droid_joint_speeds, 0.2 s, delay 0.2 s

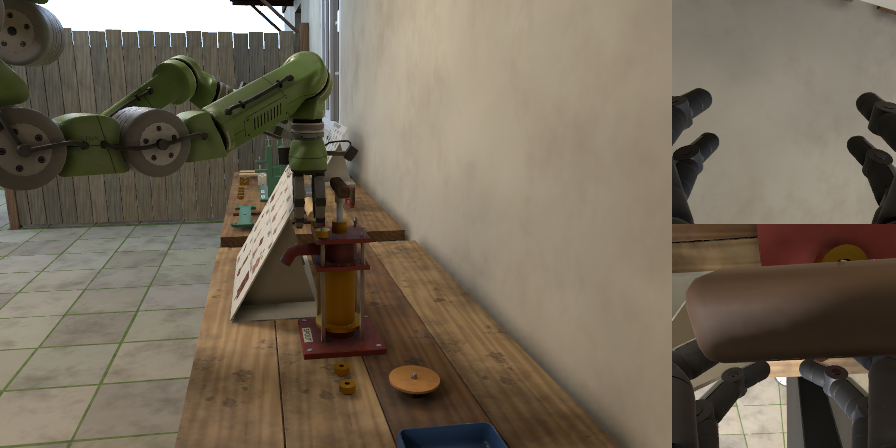R joints -25 19 57 37 119 149 -116, 555 22 230, 0 0 -100, -18 -98 0, 34, tips 19 -25 146, 18 25 147, -18 19 145, -18 -19 145. L joints -6 -54 87 90 0 -71 -53, 565 218 378, 89 19 -41, -21 98 0, 102, tips 18 59 146, 18 -59 146, -18 -59 146, -18 59 146. Torso joints 795. Base. Camera 323 -951 482, 27 93 -25, 96 -28 0

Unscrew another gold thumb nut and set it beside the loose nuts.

[0.00, -0.01, 0.01, 0.00, 0.00, 0.00, 0.00, 0.74, 0.000, 0.000, 0.000, 0.000, 0.000, 0.000, 0.000, 0.005, 0.001, 0.000, -0.008, 0.004, 0.00, -0.01, 0.00, 0.01, 0.00, 0.00, 0.00, 0.19, 0.000, 0.000, 0.000, 0.000, 0.000, 0.000, 0.000, 0.000, 0.000, 0.000, 0.000, 0.000, 0.000, 0.000, 0.000, 0.00]
